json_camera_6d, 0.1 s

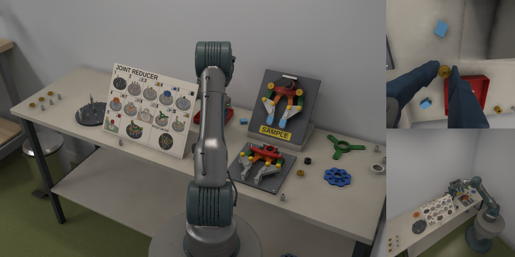R 85 -23 1716, -6 79 62, -70 -47 53, 25. Base. Camera 1911, -5 -81 -59
{"arm": {"position": [0.085, -0.023, 1.716], "rotation": [-0.708, 0.403, -0.580, -0.704, -0.469, 0.533], "gripper": 0.025}, "base": [0.000, 0.000, 0.000]}

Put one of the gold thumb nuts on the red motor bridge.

{"arm": {"position": [0.104, -0.043, 1.703], "rotation": [-0.698, 0.403, -0.592, -0.713, -0.462, 0.527], "gripper": 0.000}, "base": [0.000, 0.000, 0.000]}
